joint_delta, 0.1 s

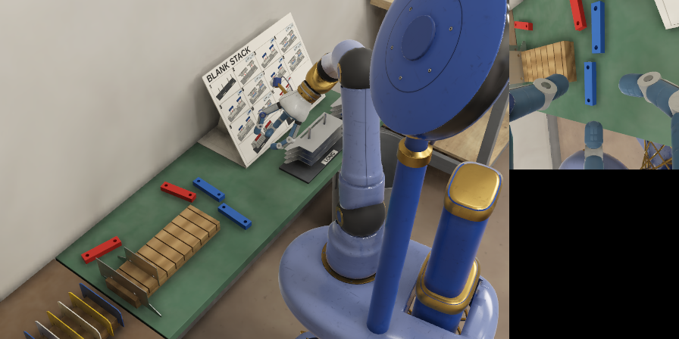R joints 47 12 -8 119 48 70 60, 393 -179 183, 47 51 -72, -60 -42 -68, 50, tips 0 -33 146, 28 16 147, -29 16 147. Torso joints 516. Base. Camera -226 1026 1379, 34 -63 -70, -88 -47 -1

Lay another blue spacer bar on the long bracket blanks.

R431485530484431466581501i500500500m501499500 B500500500
